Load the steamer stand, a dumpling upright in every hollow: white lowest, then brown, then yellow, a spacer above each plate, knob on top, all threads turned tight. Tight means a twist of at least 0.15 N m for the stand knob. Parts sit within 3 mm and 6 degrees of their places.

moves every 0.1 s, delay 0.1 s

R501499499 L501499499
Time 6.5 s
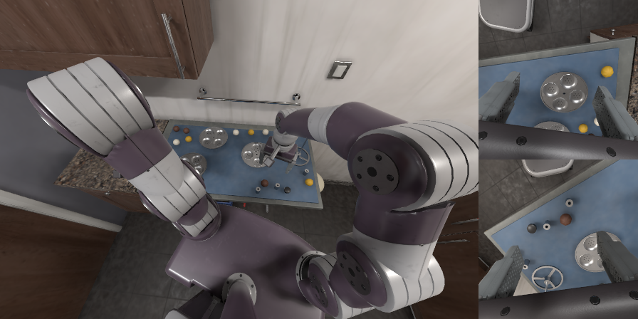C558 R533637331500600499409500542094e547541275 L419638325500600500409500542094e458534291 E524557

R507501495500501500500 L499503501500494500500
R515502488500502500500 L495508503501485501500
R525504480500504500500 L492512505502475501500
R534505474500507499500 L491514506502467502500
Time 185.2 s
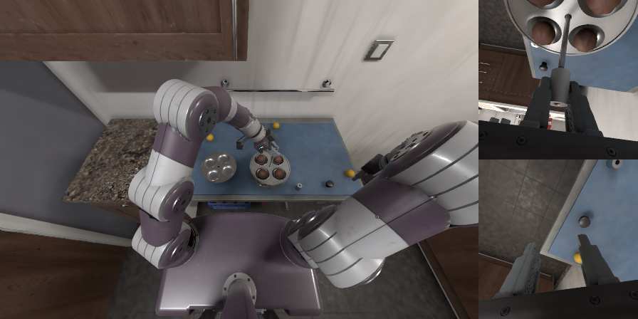C558 R609635310507600505442500581050e557541272 L538641350564577496507500600022e475550308 E500557

L498499498
hold
L500499498
L502499499
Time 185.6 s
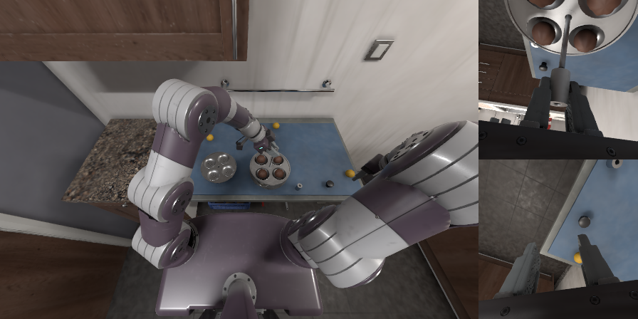C558 R609635310507600505442500581050e557541272 L538641350564577496507500600022e476550308 E500557

L502499500
L501499501
L500500502
L498500502
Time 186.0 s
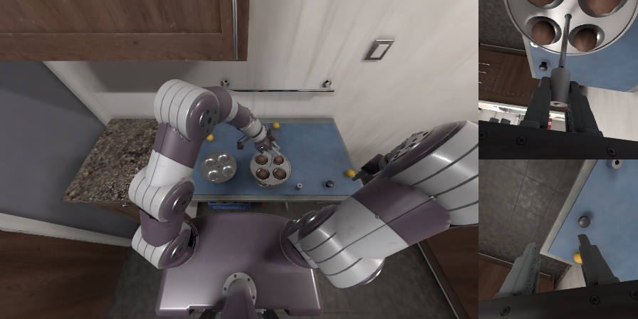C558 R609635310507600505442500581050e557541272 L539641351564577495507500600022e476550308 E500557

L497499502
L496499501
L496499500
L496500498
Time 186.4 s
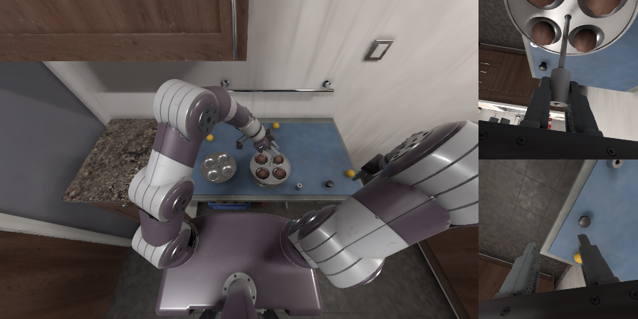C558 R609635310507600505442500581050e557541272 L538641351564576496507500600022e475550308 E500557

L496500497
L497500496
L499499496
L500499496
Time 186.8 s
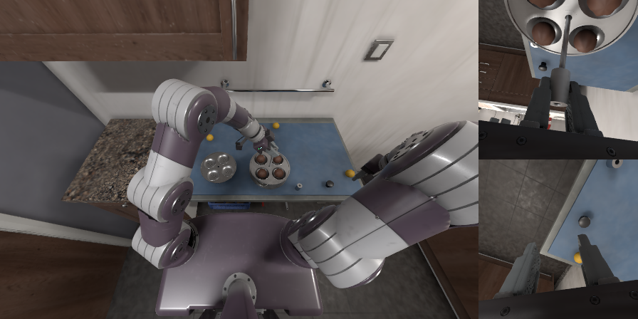C558 R609635310507600505442500581050e557541272 L538641350564576496506500600022e475550307 E500557

L501499496
L502499497
L502499498
L500499499
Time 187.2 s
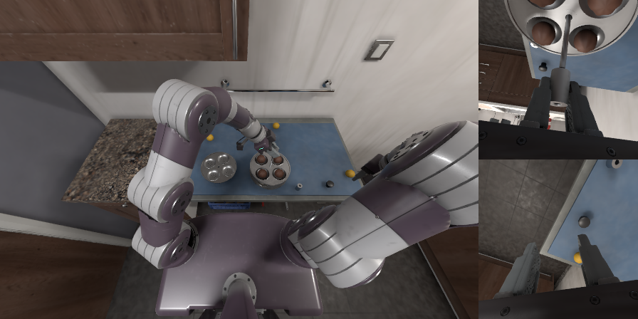C558 R609635310507600505442500581050e557541272 L538641350564577496506500600022e476550307 E500557

L498500500
L498501500
hold
hold
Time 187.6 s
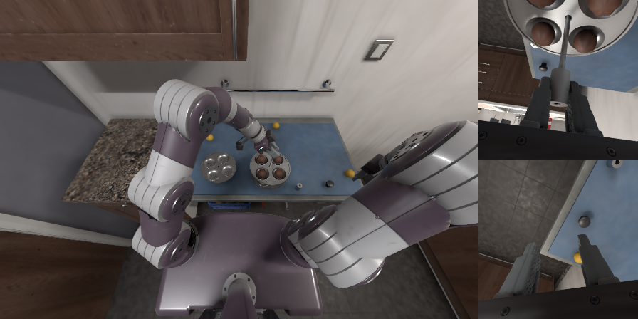C558 R609635310507600505442500581050e557541272 L538641350564577496507500600022e476550308 E500557

L499500499
hold
hold
L498505499
L498513499
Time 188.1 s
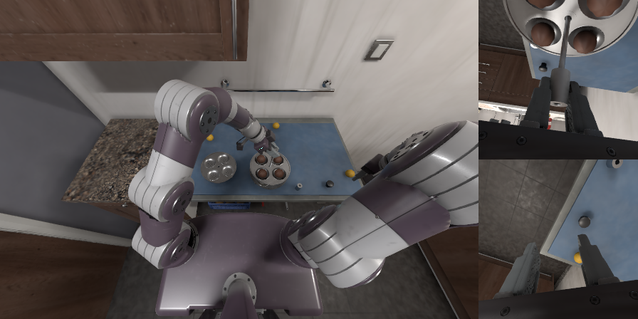C558 R609635310507600505442500581050e557541272 L538643350564577496507500600022e476551309 E500557

L499520499
L499526499
L498530499
L498531499
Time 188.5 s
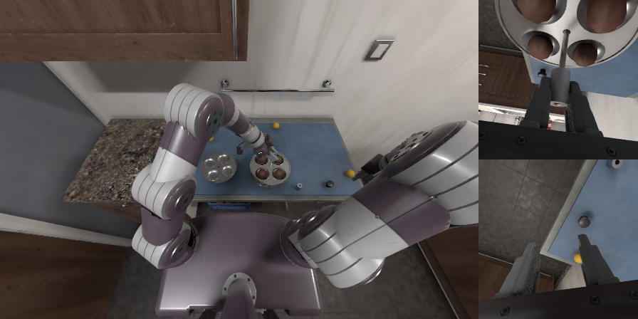C558 R609635310507600505442500581050e557541272 L538652350564577495507500600022e479557314 E500557

L498527499
L498521499
L498514499
L498509499
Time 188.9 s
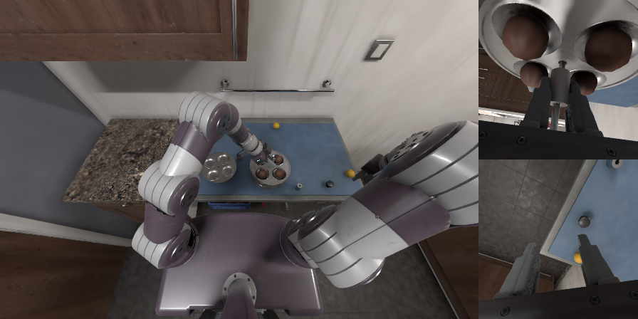C558 R609635310507600505442500581050e557541272 L538664350564576496507500600022e481564318 E500557

L499505499
L499501499500500501510
hold
hold
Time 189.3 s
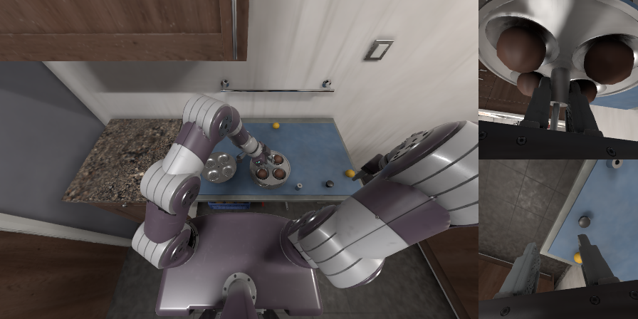C558 R609635310507600505442500581050e557541272 L538666350564577496507500600032e482565318 E500557

L499499500
hold
hold
hold
hold
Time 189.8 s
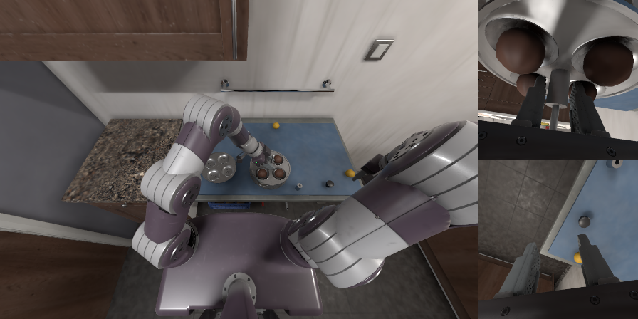C558 R609635310507600505442500581050e557541272 L538666350564577496507500600032e482565318 E500557

L491490499
L482482500499499500497
L469481500496493500500
L457485501491485500494
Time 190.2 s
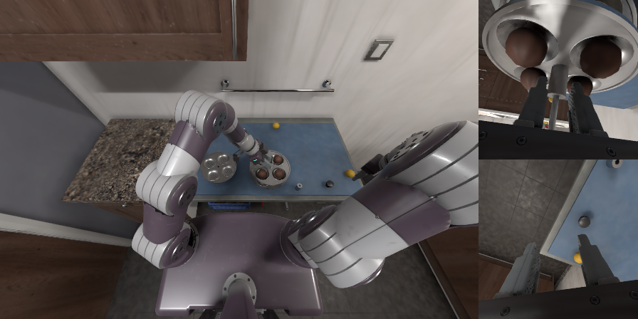C558 R608635310507600505442500581050e556541272 L530660351564577497502503600029e476559316 E500557

L448495501487478500500
L443506501483474500494
L442514500480470500500
Re500501500 L442517501479466499496e468503513
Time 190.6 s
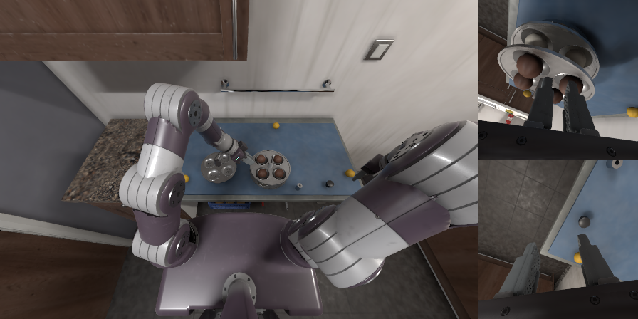C558 R609635310507600505442500581050e557541272 L507662352565576503465526590017e463557318 E500557

L443518500478464498500
L443518500477463496500
L442518500477463495500
L442519500477464495500
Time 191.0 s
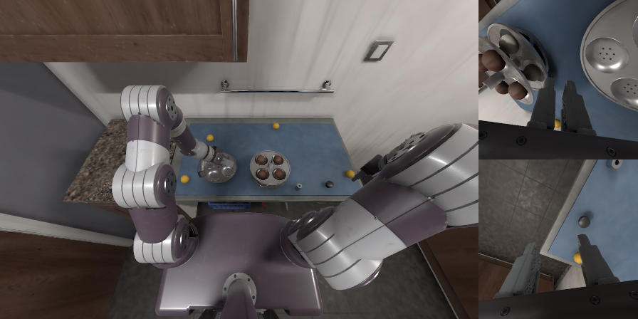C558 R609636310507600505442500581050e557542272 L482670352565575513429554545013e446561323 E500557

L443519500479467494500
L444518501480469494500
L448516501483474495500
L453515500487479495500
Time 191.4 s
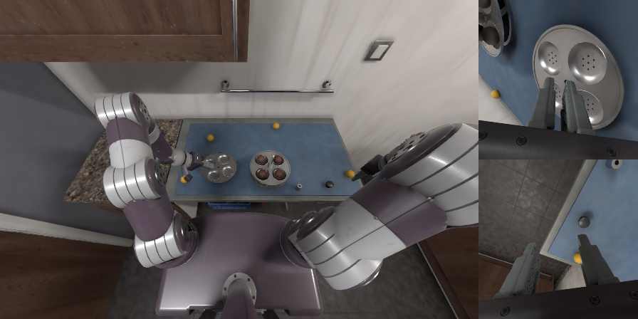C558 R609635310507600505442500581050e557542272 L458678353564574521426567493013e427569324 E500557

L463512499491485496500
L474509499494491498500
L486504499497496500500
hold
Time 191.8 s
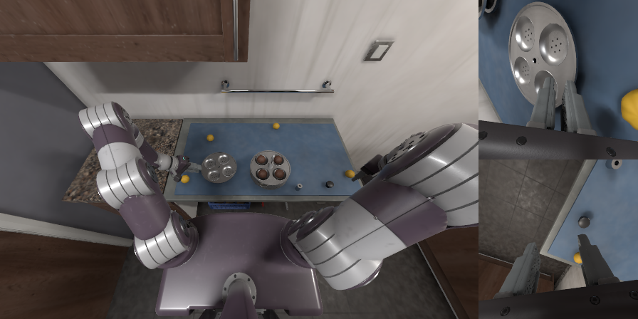C558 R609635310507600505442500581050e557542272 L446682353564573523431568475013e418573323 E500557

hold
hold
hold
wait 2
L501500499
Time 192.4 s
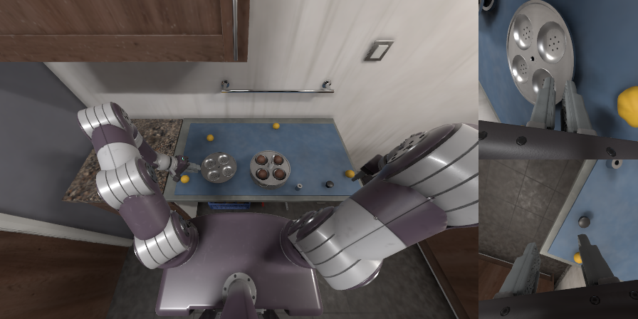C558 R609635310507600505442500581050e557542272 L446682353564573523431568475013e418573323 E500557

hold
hold
hold
L500505500
L500511500
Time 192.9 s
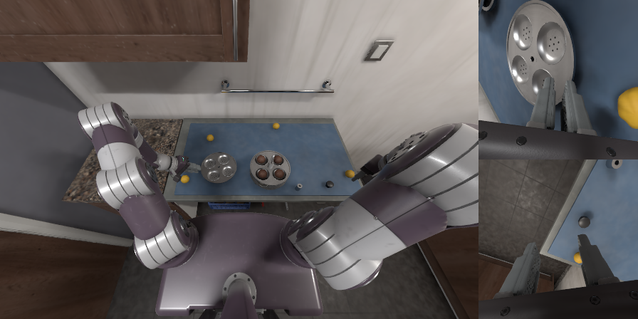C558 R609635310507600505442500581050e557542272 L446683353564573523431568475013e418574324 E500557

L501514501
L501514501500500499500
L503513500
L504511500
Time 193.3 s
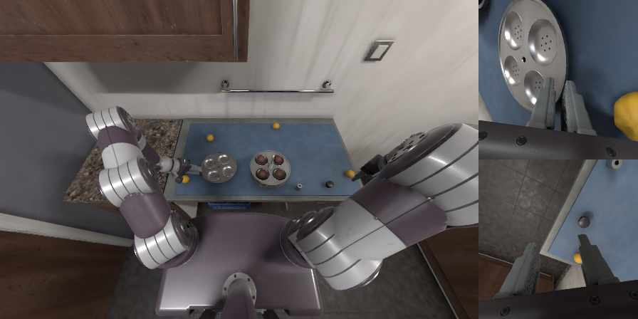C558 R609635310507600505442500581050e557542272 L447690353565573523432569475013e417580326 E500557

L506506501
L507502501
L507500502
L507500502
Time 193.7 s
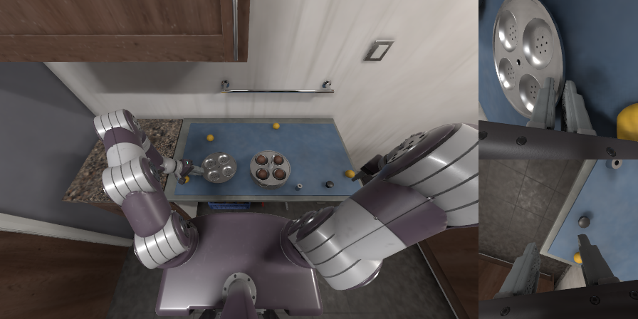C558 R609635310507600505442500581050e557542272 L449692354565573523432569475014e419582328 E500557

L505501501
L503501500
hold
L502501500500501500486
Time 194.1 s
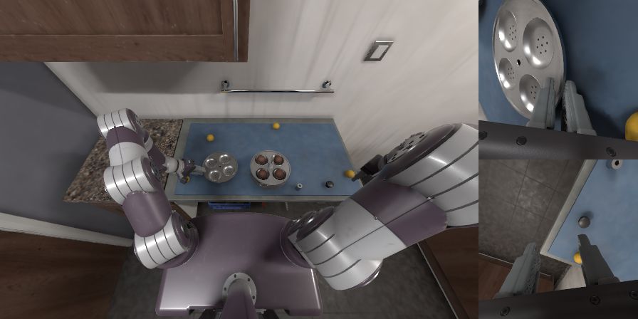C558 R609635310507600505442500581050e557542272 L450692355564573523431568475013e420582329 E500557

hold
hold
hold
hold
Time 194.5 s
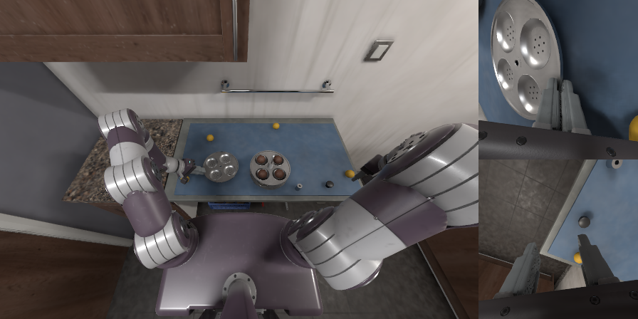C558 R609635310507600505442500581050e557542272 L451692355564573523431568476006e420582329 E500557

hold
L499493498
L498487498
L497482498
L497478499
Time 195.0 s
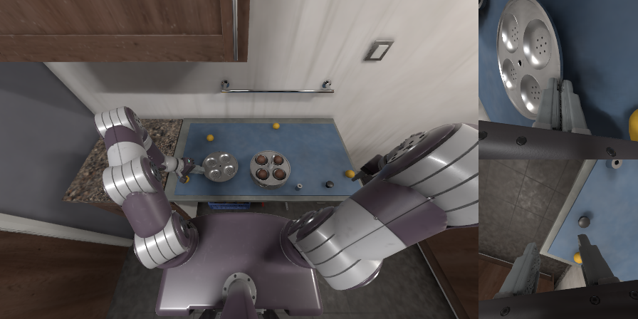C558 R609635310507600505442500581050e557542272 L450687354564573523431568475006e420578326 E500557

L499473499
L501468499
L503465500
L504463501
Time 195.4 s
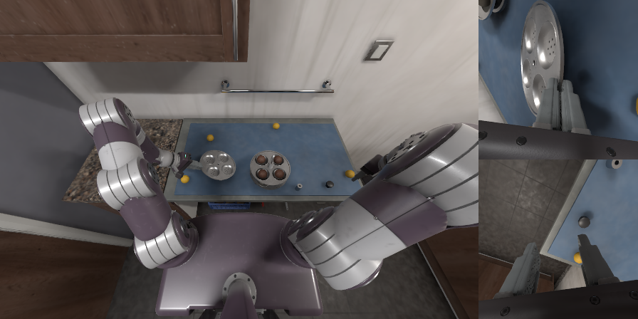C558 R609635310507600505442500581050e557542272 L450674355564573523431568475006e423566321 E500557

L503464500
L501467499500500500500
L500471499499500505500
L500474499496500510500
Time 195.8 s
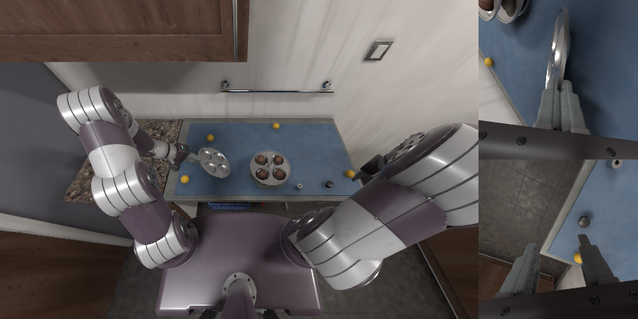C558 R609635310507600505442500581050e557542272 L451660355562576522429565475005e429555313 E500557

L501477499494501515500
L501481500494501517500
L500484500495500516500
L499487500496500515500
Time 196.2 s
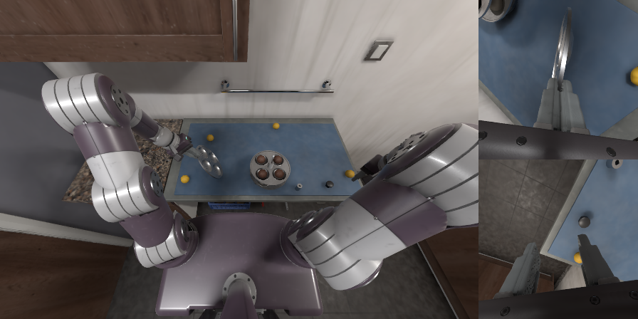C558 R609635310507600505442500581050e557542272 L450651355541590514415543470005e439545306 E500557

L500491500496500511500
L500494500498500507500
L499497500499500503500
L500499499500500500510
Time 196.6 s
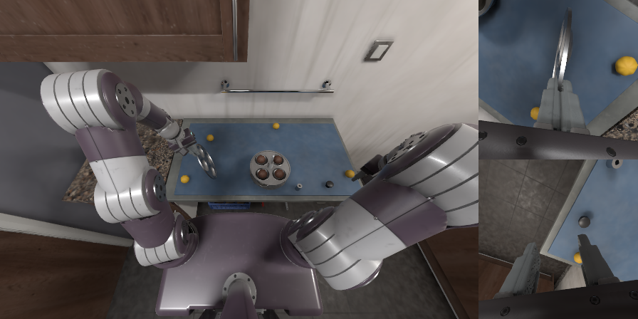C558 R609635310507600505442500581050e557542272 L450649355529595510410531468005e443543303 E500557

L500500499500500500505
hold
hold
L500500499
L501505500
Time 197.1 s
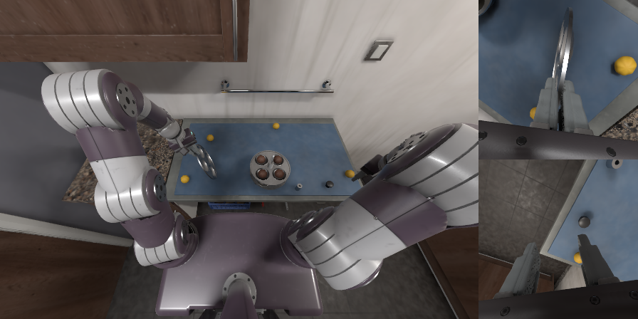C558 R609635310507600505442500581050e557542272 L450649355529595510410531468009e443543304 E500557

L502509500
L503509500
L502506500
hold
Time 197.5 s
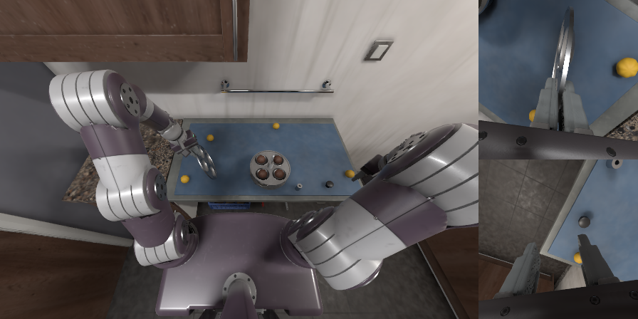C558 R609635310507600505442500581050e557542272 L451653355529595510410531468009e443544306 E500557

L500500499500500500491
hold
hold
hold
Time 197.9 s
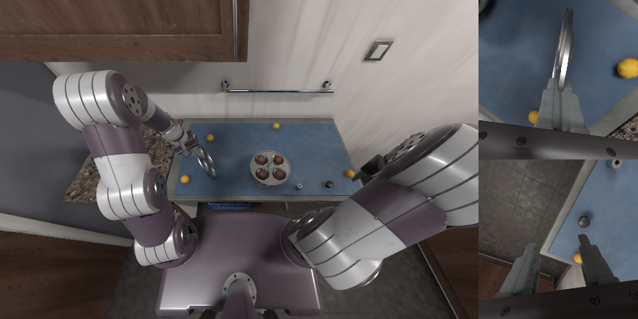C558 R609635310507600505442500581050e557542272 L452653355529595510410531468004e443545306 E500557

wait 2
L503489499500501501500
L507480498501502504500
L512480497502505510500
L517484497503506515500
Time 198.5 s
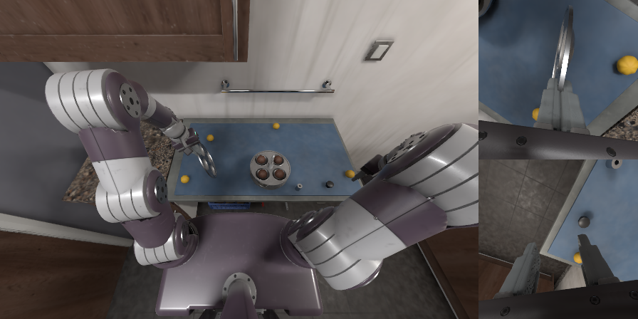C558 R609635310507600505442500581050e557542272 L455646355518598511406520473005e448541301 E500557

L518488500509500514500
L516491503516493509500
L514493502518484501500
L513493501517478493500
